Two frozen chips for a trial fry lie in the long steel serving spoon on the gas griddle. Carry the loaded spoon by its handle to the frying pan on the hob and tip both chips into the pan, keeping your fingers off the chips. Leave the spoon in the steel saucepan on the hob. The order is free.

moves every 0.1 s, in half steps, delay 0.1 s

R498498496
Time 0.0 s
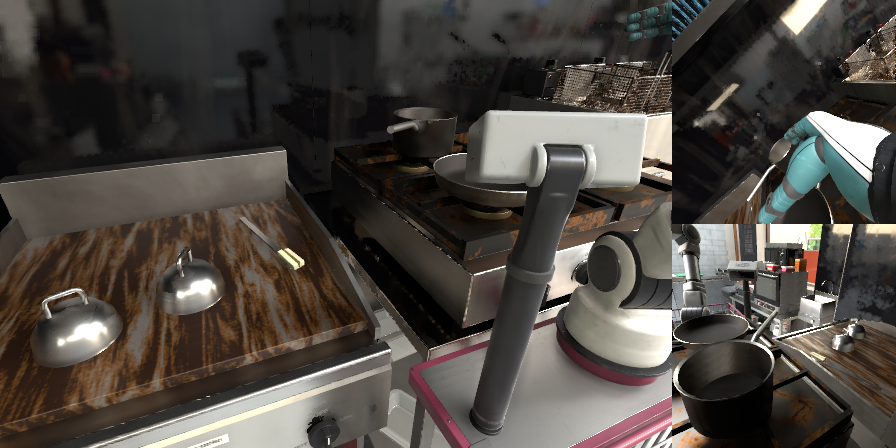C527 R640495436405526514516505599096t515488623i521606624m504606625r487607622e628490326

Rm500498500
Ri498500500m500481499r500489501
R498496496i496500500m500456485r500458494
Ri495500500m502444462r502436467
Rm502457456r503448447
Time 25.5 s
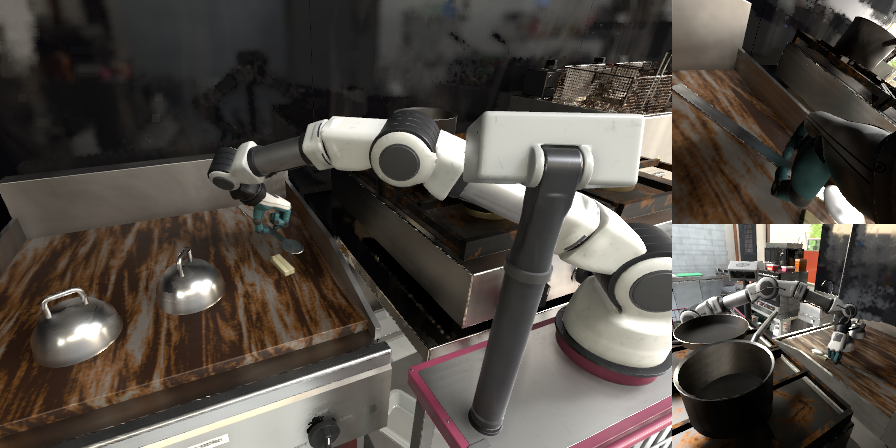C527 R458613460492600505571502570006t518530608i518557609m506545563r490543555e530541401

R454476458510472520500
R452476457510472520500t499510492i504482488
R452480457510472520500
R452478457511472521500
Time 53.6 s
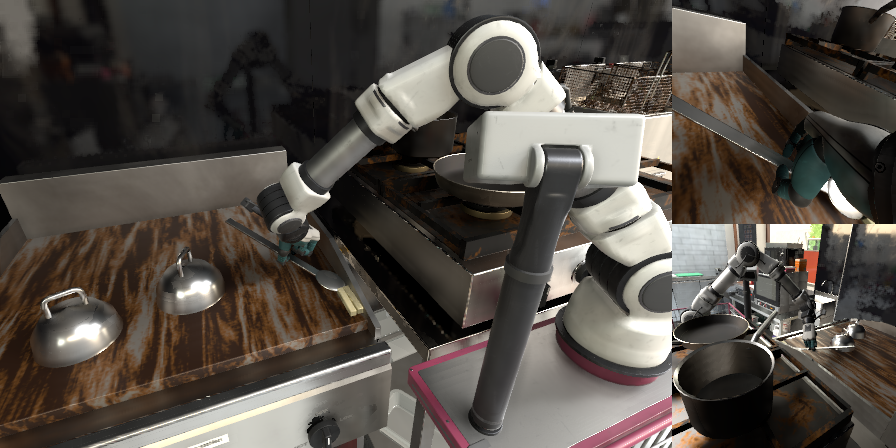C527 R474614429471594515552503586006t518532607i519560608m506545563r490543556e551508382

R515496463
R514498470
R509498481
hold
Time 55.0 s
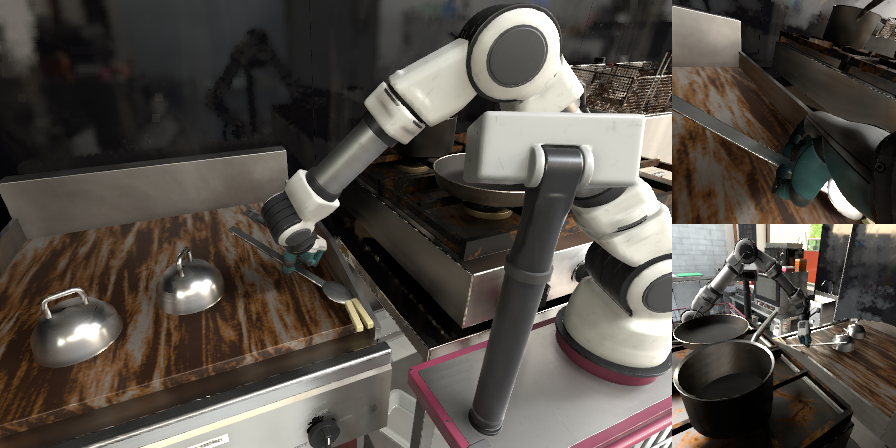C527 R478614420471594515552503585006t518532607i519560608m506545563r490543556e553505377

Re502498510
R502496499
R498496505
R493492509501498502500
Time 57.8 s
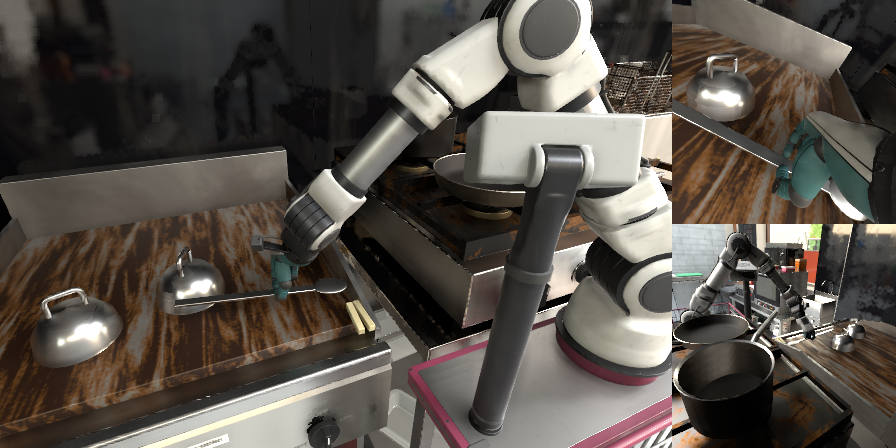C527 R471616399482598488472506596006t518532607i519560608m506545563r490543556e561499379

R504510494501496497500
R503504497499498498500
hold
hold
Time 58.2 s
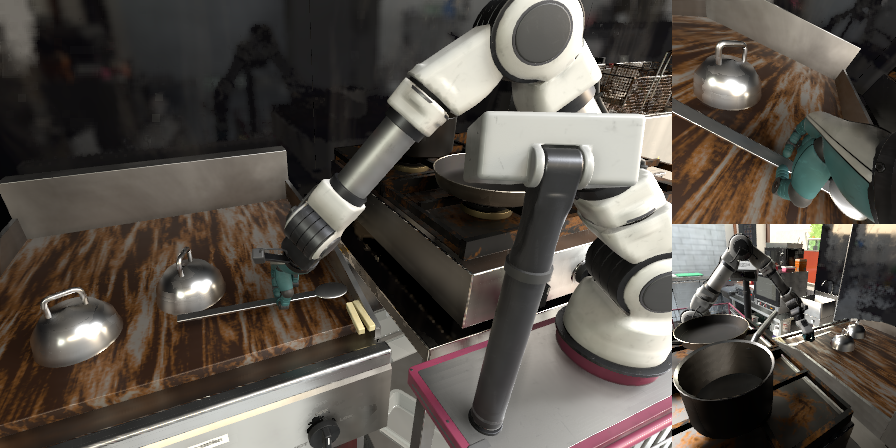C527 R472619398485598488468507594006t518532607i519560608m506545563r490543556e559500380

hold
hold
R504496500
R507496501
R509496501
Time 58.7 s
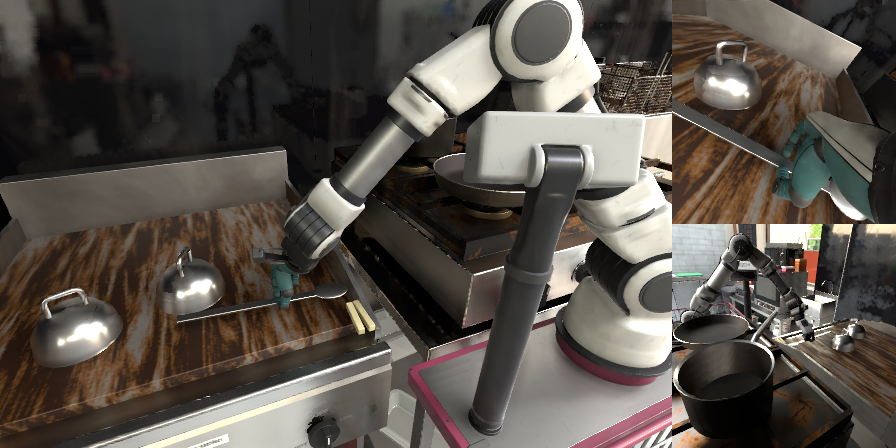C527 R472619398485598488468507594006t518532607i519560608m506545563r490543556e559500380

R510496502
R510496502
R510498502e503498507
R512498502i500492496e503498507
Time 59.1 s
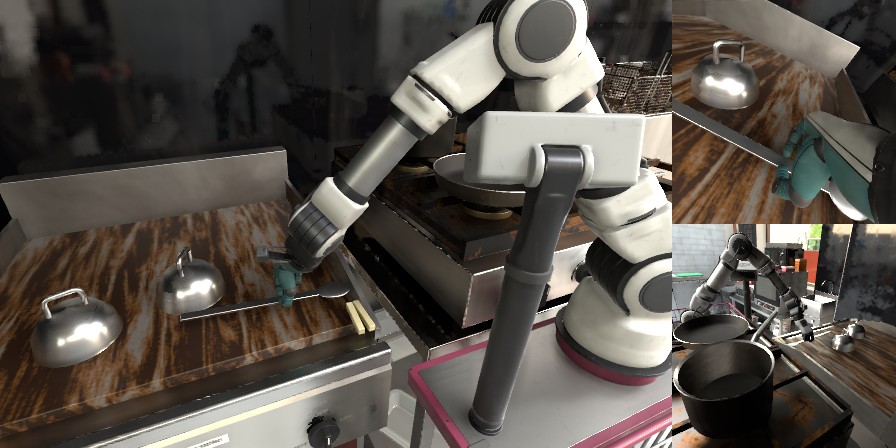C527 R473619398485598488468507594006t518531607i519560608m506545563r490543556e560499380

R510498502
hold
hold
hold
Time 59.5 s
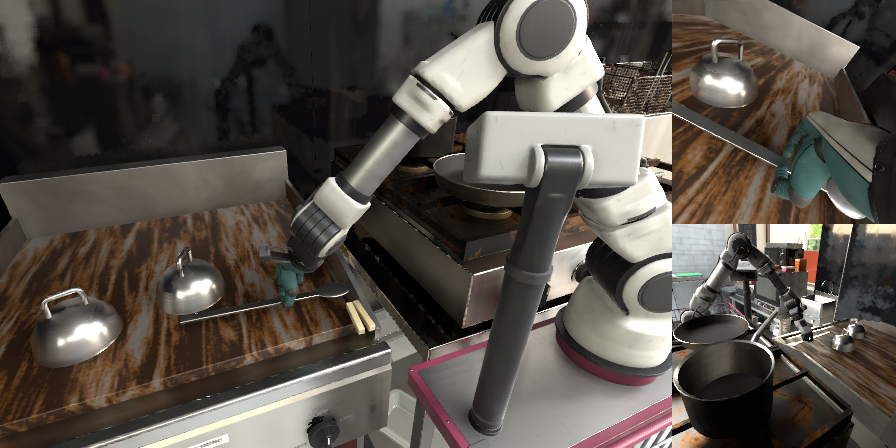C527 R474619398485598488468507594006t519531607i518560608m506545563r490543556e561499380

hold
hold
R507496501
hold
R507498501
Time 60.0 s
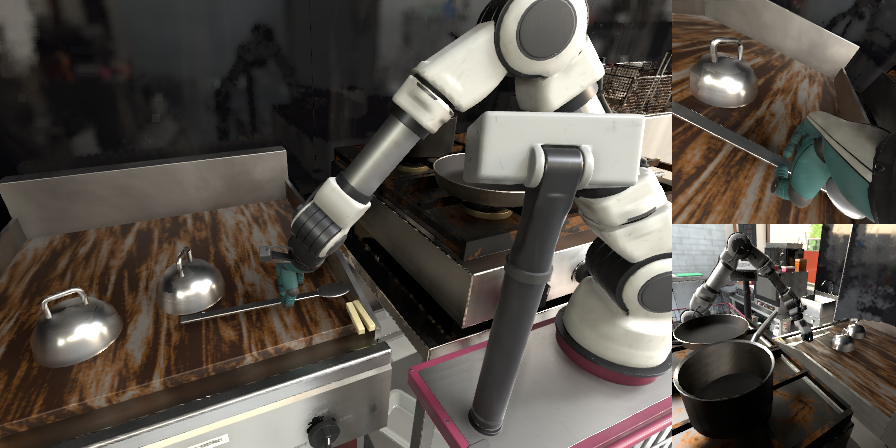C527 R474619398485598488468507594006t519531607i518560608m506545563r490543556e561499380

hold
hold
hold
Rt499513492i502488493e500500511
Rt500515491i503486492e500502530
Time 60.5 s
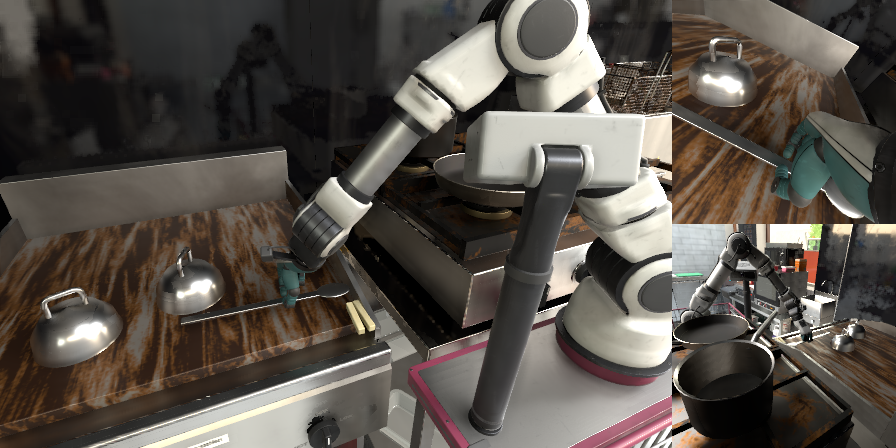C527 R475619399485598488468507594006t519531607i518560608m506545563r490543556e561499380

Rt500517490i503484491e500504546
Re500506552
Re500508552
Re500510552
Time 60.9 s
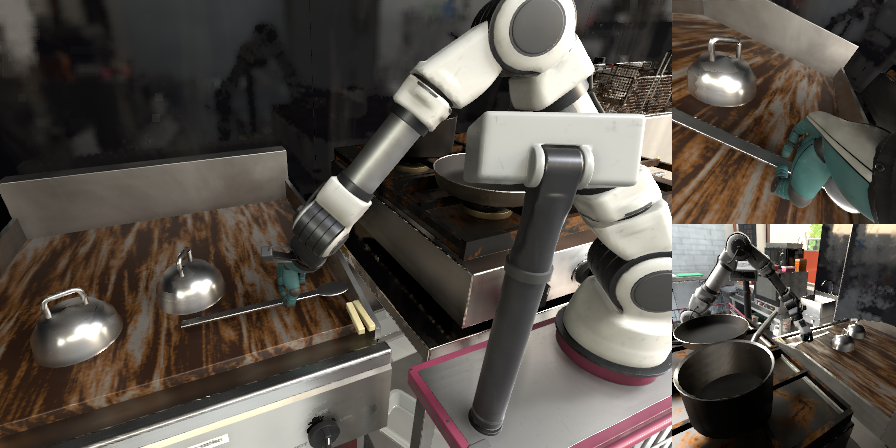C527 R475619399485598488468507594005t519532607i521560609m506545563r490543556e561500391

Re499512555
Re499514555
Re499512539
R499496498
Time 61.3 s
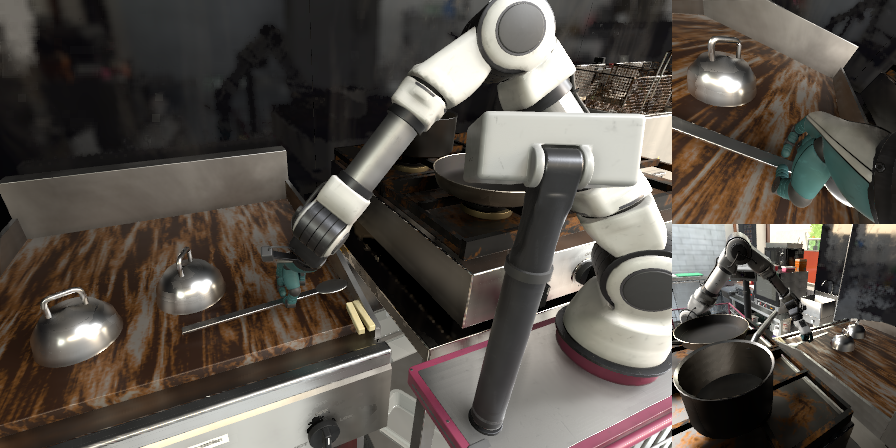C527 R475619399485598488468507594005t519532607i521560609m506545563r490543556e561503401

R493496494500498500500
R488494488
R482492482498498501500
R477490475497496503500
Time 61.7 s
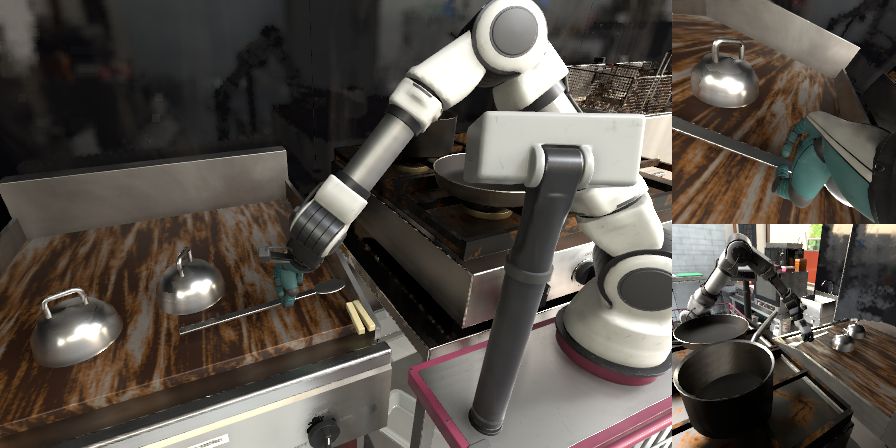C527 R473619398486598488467507594005t518532607i521560609m506545563r490543556e560503401

R474488470497494503500
R478488464496494502500
R490490454498492501500
R501494450499492503500
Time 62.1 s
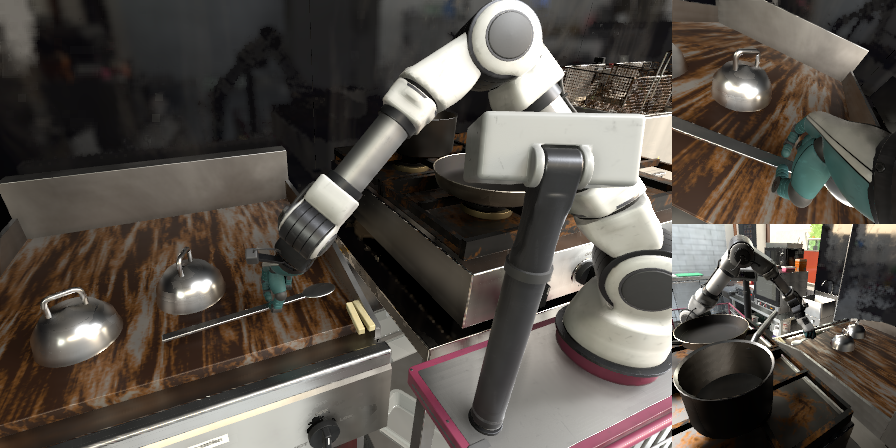C527 R468617391485598485463509593005t518532607i521560609m506545563r490543556e558505399

R513496447499490503500
R519496447498490501500
R524496442498490501500
R524496444500490500500t501516491i501483489e505492487
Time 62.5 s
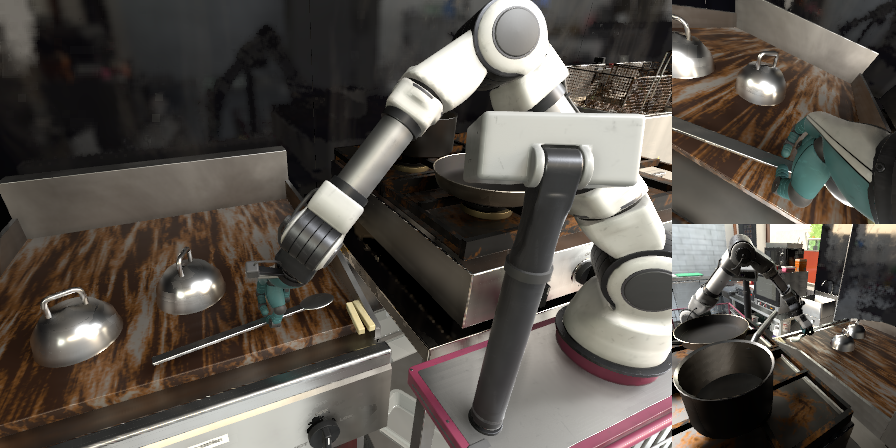C527 R470617381485597483457509590005t518532607i521560609m506545563r490543556e558503396

R524498442501488502500
R523498445501488502500
R521502452501490502500
R522504458501492502500
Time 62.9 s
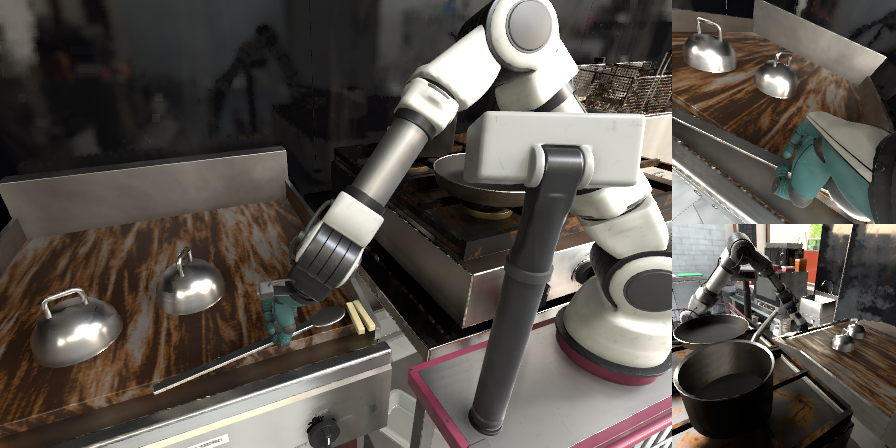C527 R474617369485597482450508586005t519532607i518560609m506545563r490543556e559502392

R521508467501492502500
R519510473502492504500
R514508481e495504498
R509504490501498502500e494506507
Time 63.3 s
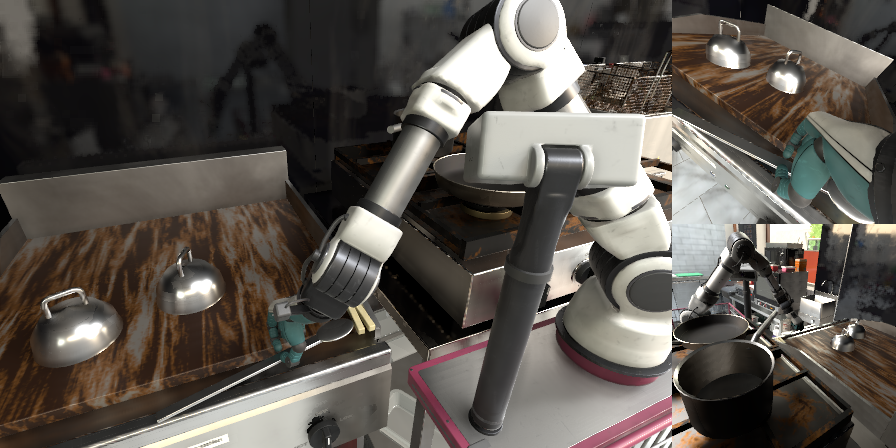C527 R478619362485597482445507583005t519532608i518560609m506545563r490543556e559501389

R505502496501498502500e495504509
R503498497
hold
hold
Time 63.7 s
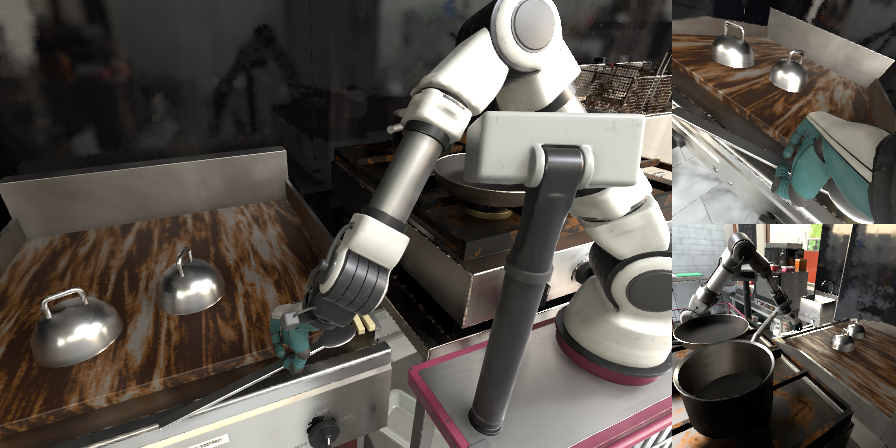C527 R479620361484597482444505582005t519532608i518560609m506545563r490543556e558502390

R502498499
R504500498499498503500
R504504500497496508500e500502511
R505506502496496510500e501504517
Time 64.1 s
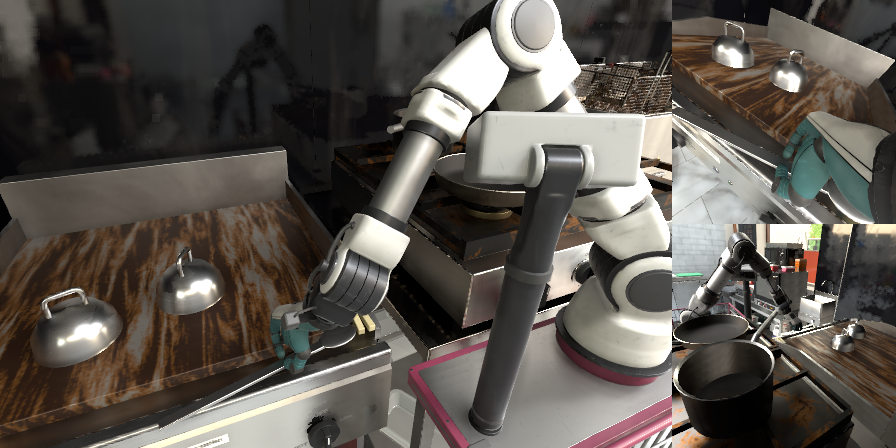C527 R479620360483597482443505582005t519532608i518560609m506545563r490543556e559502390

R505506502494496511500e498506522
R506506500493496509500e498506522
R506508500495496509500e497506519
R506508500496498506500
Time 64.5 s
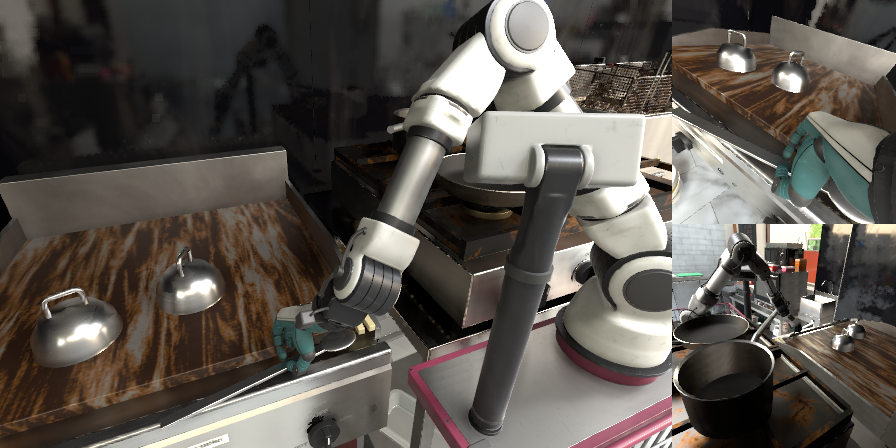C527 R480623361476594477440504580005t519532608i518560609m506545563r490543556e558503395

R506506498495498504500
R504502498497498503500
R502500499
hold
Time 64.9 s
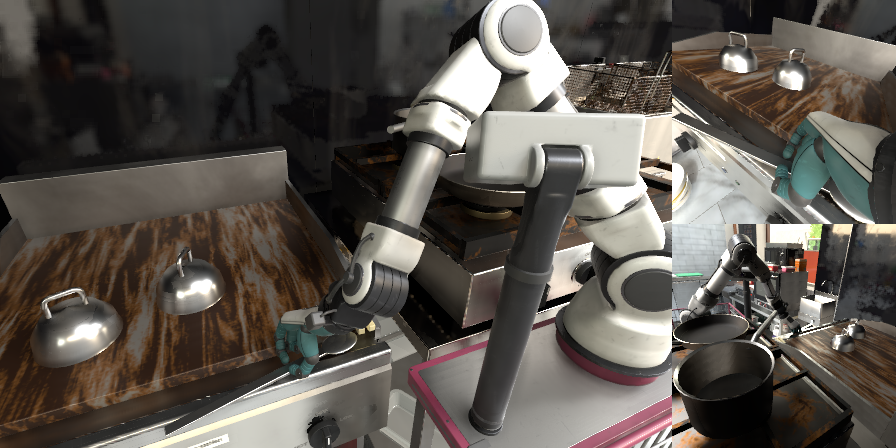C527 R480624361474593475439504579005t519532608i518560609m506545563r490543556e558504396

hold
hold
R503498501
R503498501499500503500
R505498502496500506500
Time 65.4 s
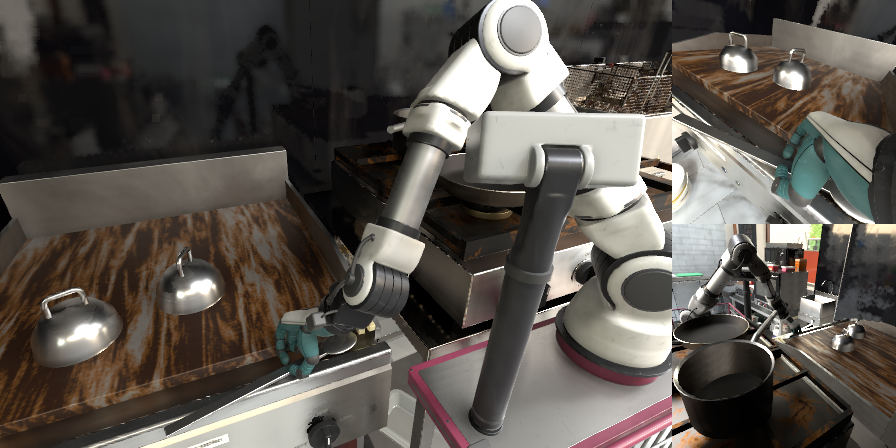C527 R480624361474593475439504579005t519532608i518560609m506545563r490543556e558504396

R509498501496500506500t500516490
R512498504496502506500
R515498505
R518498508
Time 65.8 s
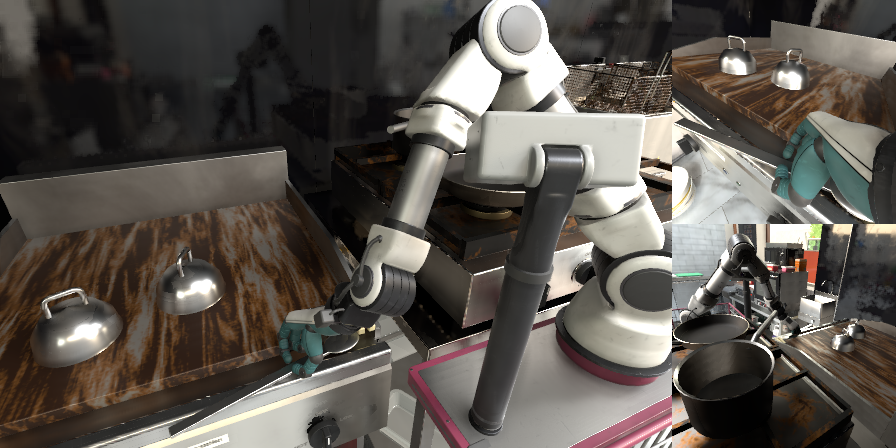C527 R482624361470591472439504579005t519532608i518560609m506545563r490543556e559504397

R520498507
R519498505498500501500
R519498505
R518498506
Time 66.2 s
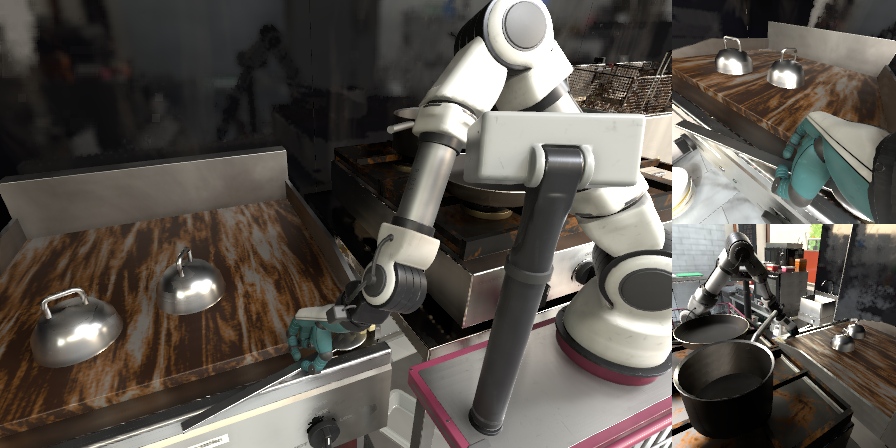C527 R485624363469591472439504579005t519532608i518560609m506545563r490543556e561502398

R518498506501500502500
R513498505e502502516
R510498502e501504519
hold
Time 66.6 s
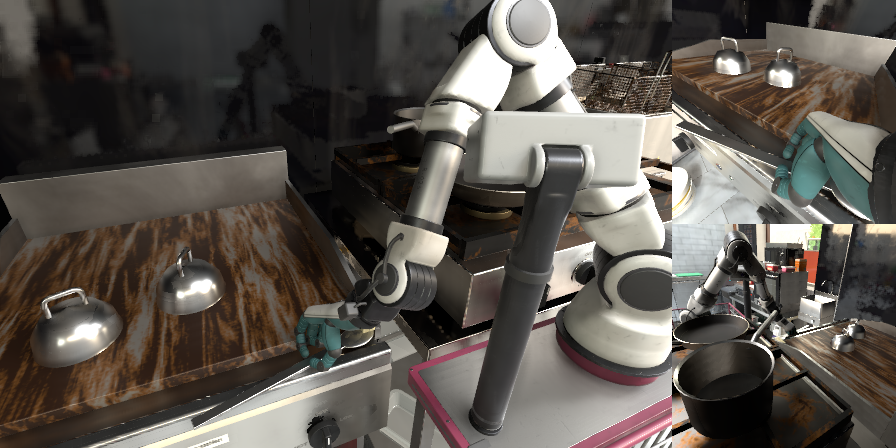C527 R489624364468590472439503579005t519532608i518560609m506545563r490543556e562502400

hold
Rt499516491
hold
hold
R503498501501500497500
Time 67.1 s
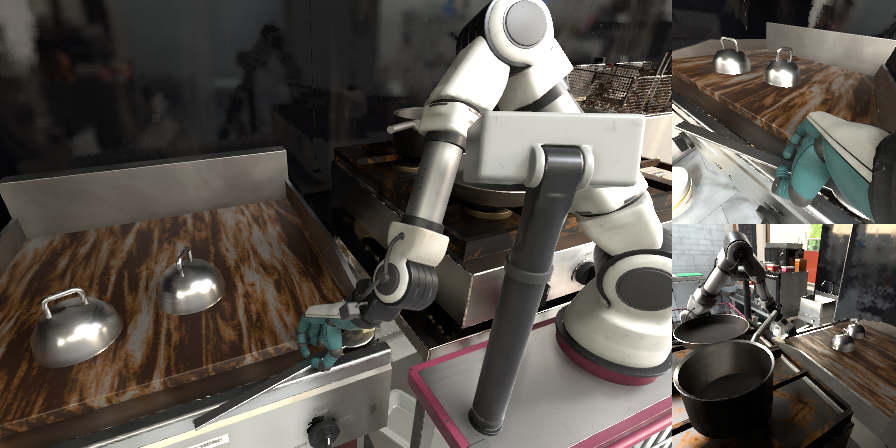C527 R489624364468591472439504579005t518532608i518560609m506545563r490543556e562502401

R503498501504500494500
R502498499507500491500
R502498499508500488500
R502496499510498487500
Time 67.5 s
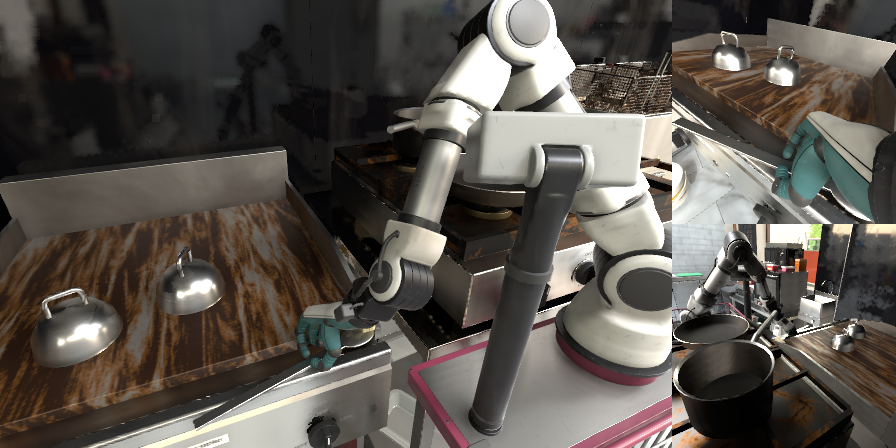C527 R489624365474593475439504579005t518532608i518559609m506545563r490543556e562501399

R502496499511498485500
R502498499513500484500
R501498497513500484500
R501498497512498486500
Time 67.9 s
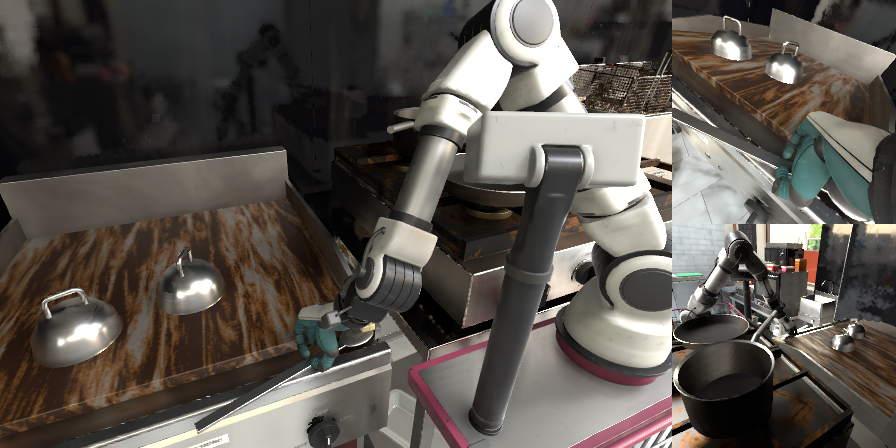C527 R489625365484597482439505579005t518531608i518559609m506545563r490543556e561501397

R500498500509498490500
R502498499506500493500
hold
R502498499501500497500
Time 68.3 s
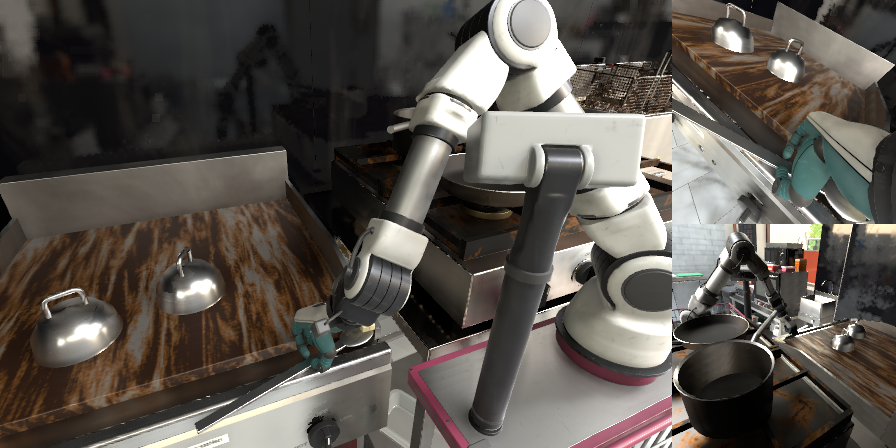C527 R489625365491599487439505579005t518531608i518559609m506545563r490543556e560502395

hold
hold
R504498498500498500500
hold
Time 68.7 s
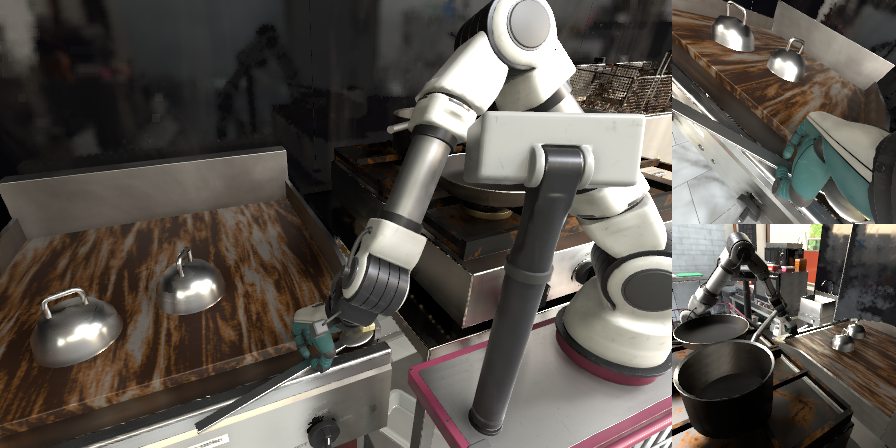C527 R489625365492599487438505579005t518531608i518559609m506545563r490543556e560502395

R505496496501494497500
R507496491502492495500
R507496491501492493500
R507496491500490494500
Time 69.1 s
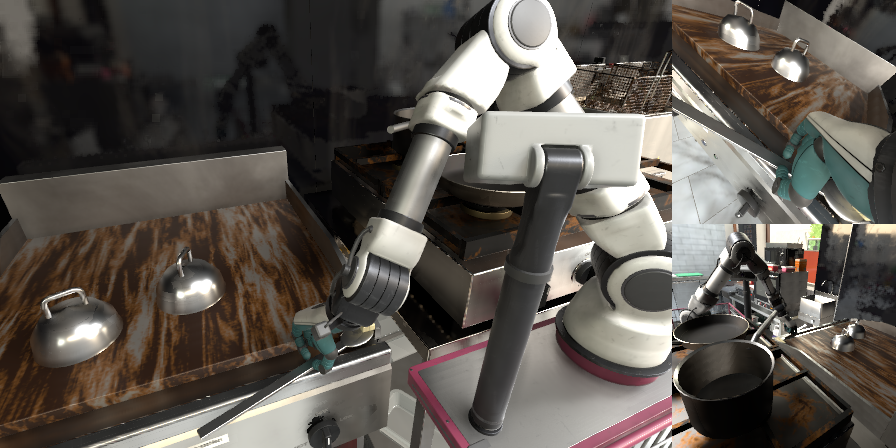C527 R490624363495599488436506576005t518531608i518559609m506545563r490543556e560502395

R507494491500490494500
R507494491501490493500
R507496491501490493500
R507496491502490495500
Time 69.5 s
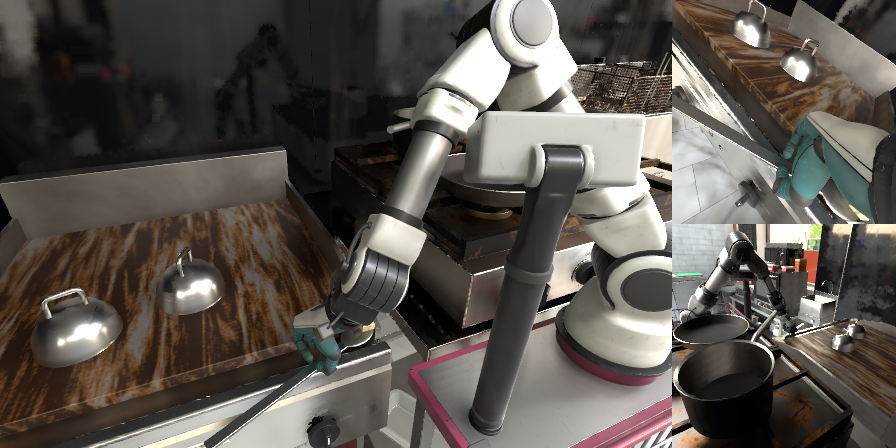C527 R491624362501599488431509572005t517531608i518559609m506545563r490543556e560502395

R507496491502490495500
R507496491501492493500
R506496493500494496500
R505496496501496497500
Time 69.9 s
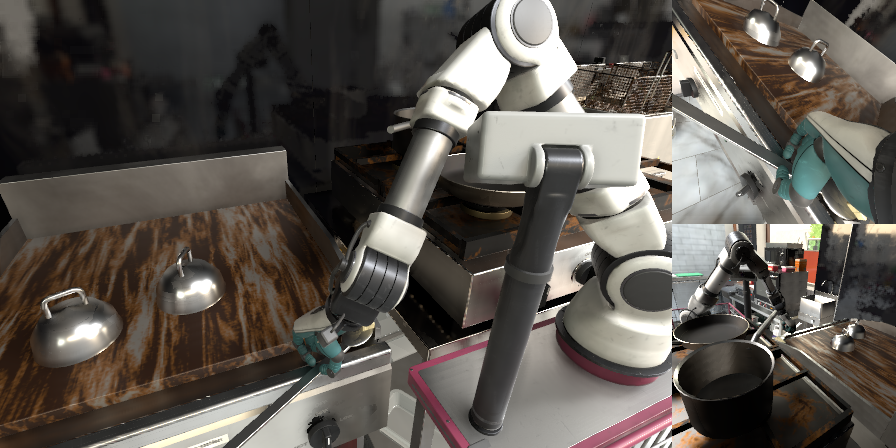C527 R493624360506599489427512567005t517531608i518559609m506545563r490543556e560502395

hold
hold
hold
hold
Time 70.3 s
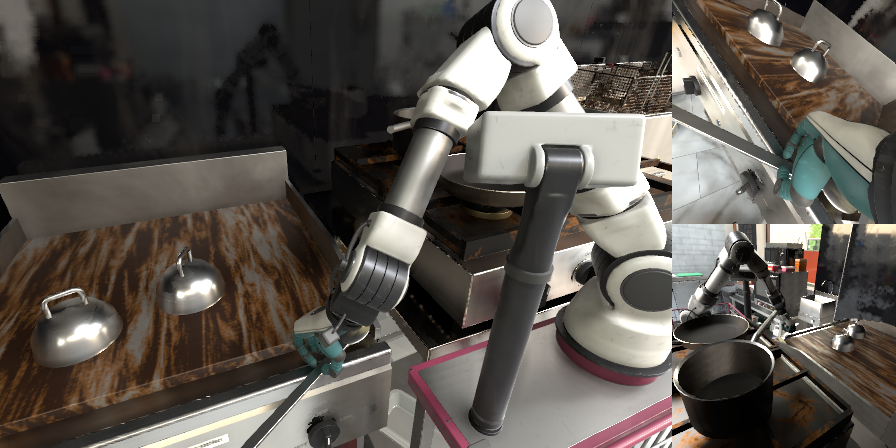C527 R493624360507599490426512566005t516531608i518559609m506545563r490543556e561501395

R502498499502500499500
R502498499504500500500e493508509
R502496499505502502500e490510513
R503496501507502501500e490508508
R503496501509502501500
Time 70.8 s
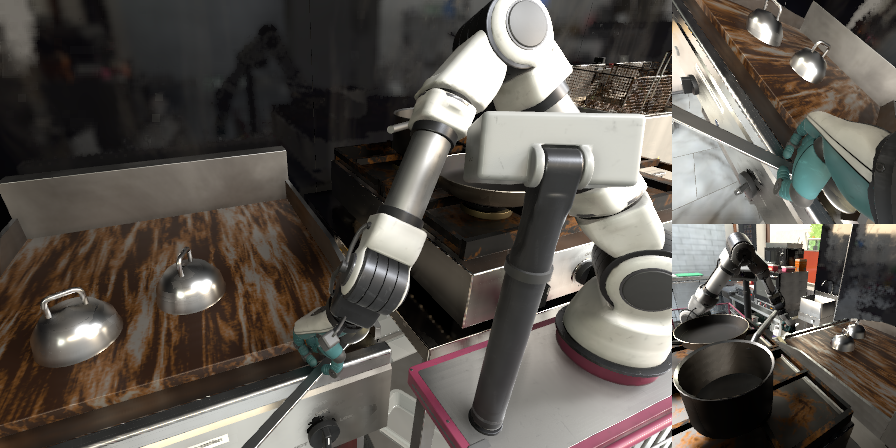C527 R493624360507599492426510567005t516531608i518559609m506545563r490543556e559503397

R503496501509502501500
R504496500507502501500e493504499
R504498500507502501500e492508506
R503498501507500501500
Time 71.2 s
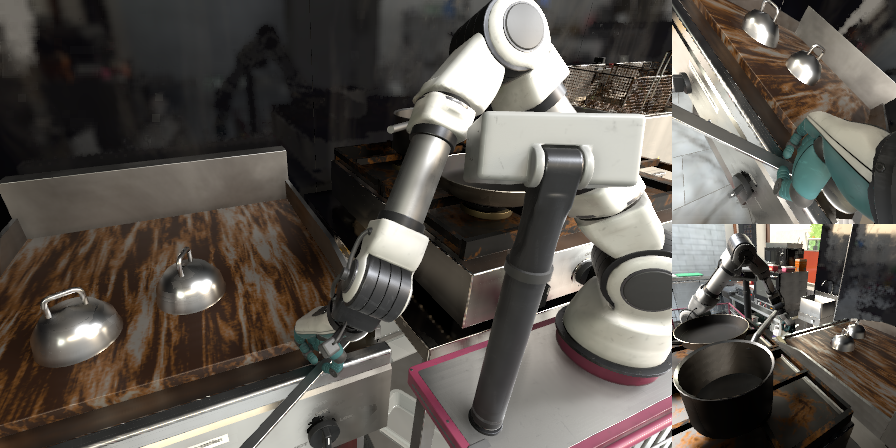C527 R494624361506600498427506569005t516531608i518559609m506545563r490543556e558504396

R503498501504500500500
R500496500
R496496500499502498500
R488496498497504499500t501517489
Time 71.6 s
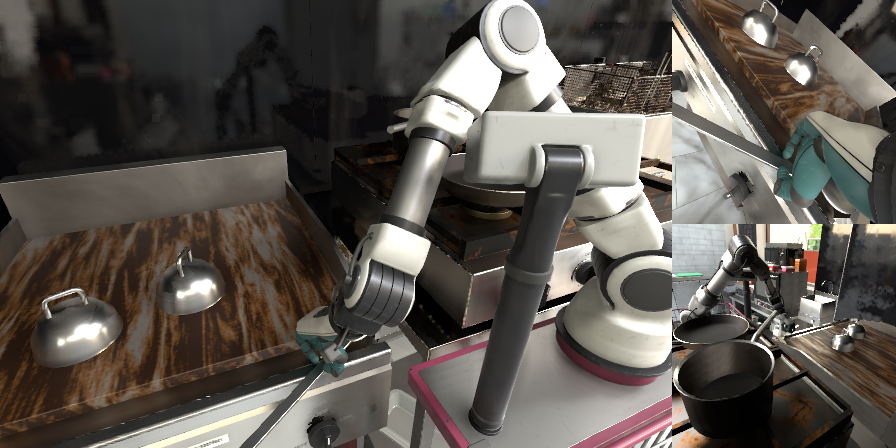C527 R494624362506600501428504569005t516531608i518559609m506545563r490543556e557504396

R484496498497506499500
R480496500495506498500
R478494500495506498500
R477494501495508498500
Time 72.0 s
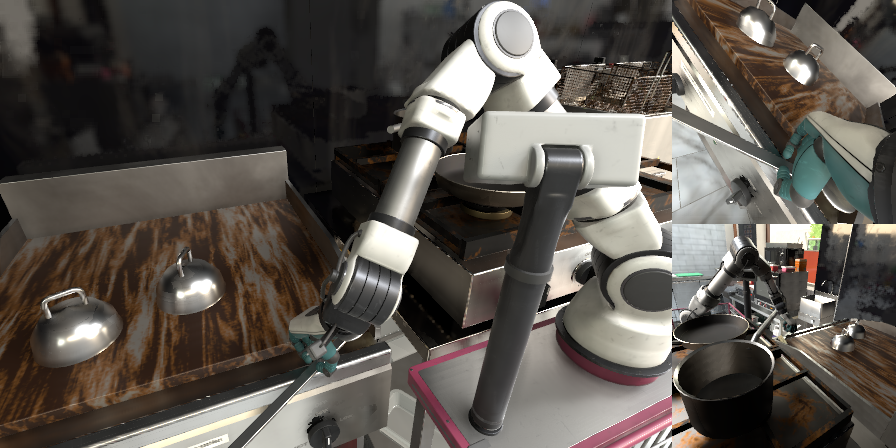C527 R490624362507600497431507572005t516531608i518559609m506545563r490543556e555506397

R477496501493508499500
R476496506494508500500
R477496507494508500500
R477496507496508502500
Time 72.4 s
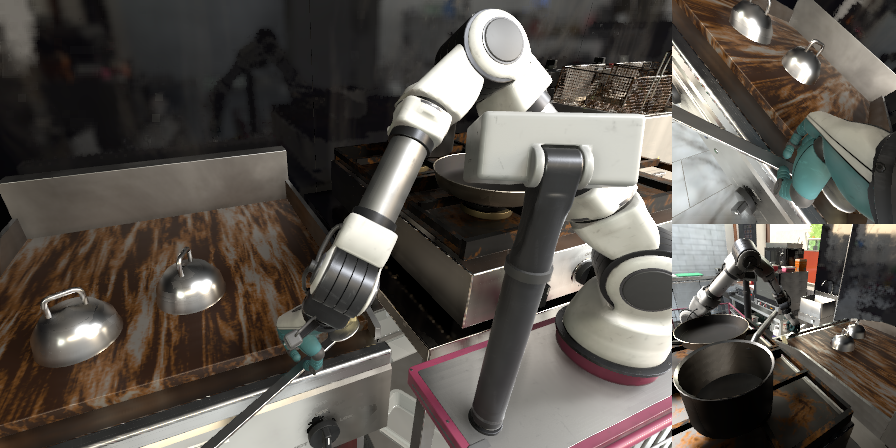C527 R485623362508599492435511575005t516531608i518559609m506545563r490543556e553508399

R478496509497508503500
R480494508500510504500
R481496512500512504500
R481496512500512504500
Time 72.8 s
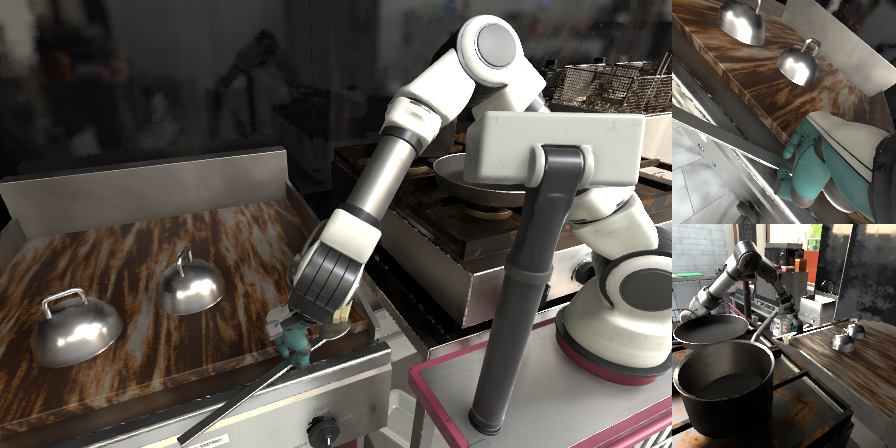C527 R480623364506599490439511579005t516531608i518559609m506545563r490543556e552510400

R482496514500510504500
R485496511501510502500
R487496510501508502500
R490496506501506502500t503517489
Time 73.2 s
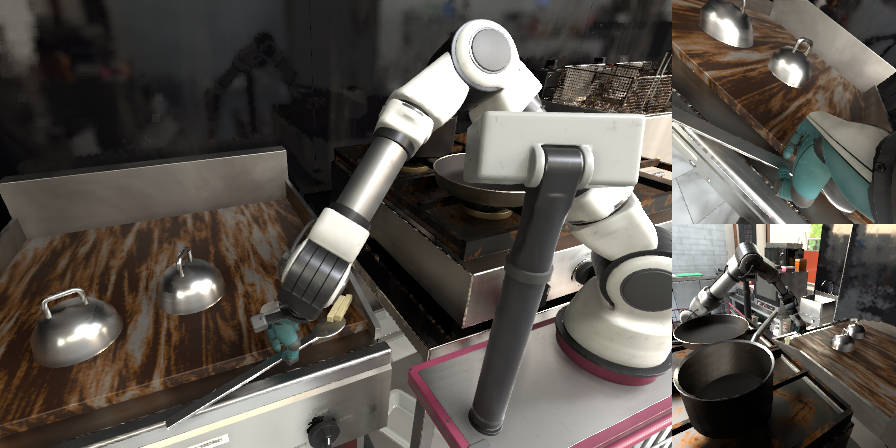C527 R476623367503599490446510583005t516531608i518559609m506545563r490543556e551511400

R495496504501504502500
R498496501
hold
hold
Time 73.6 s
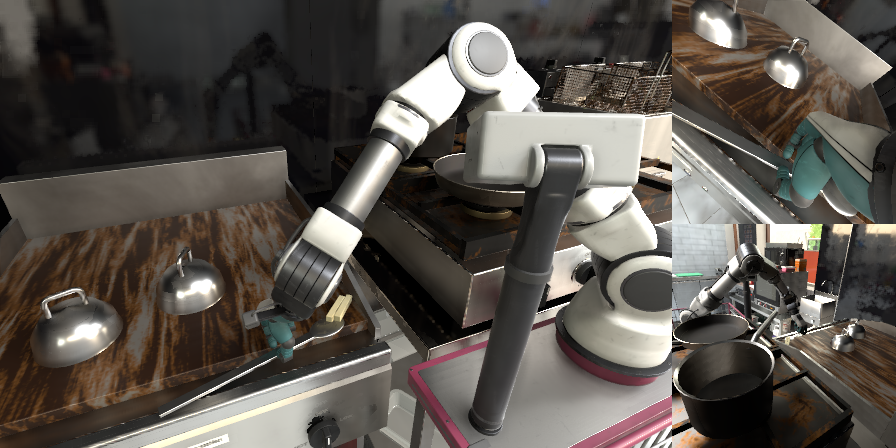C527 R475623369501599490448509585005t517531608i518559609m506545563r490543556e550512399

hold
R500496500498500501500
R498496501e501504513
R494494507496502502500
R490494508494504502500
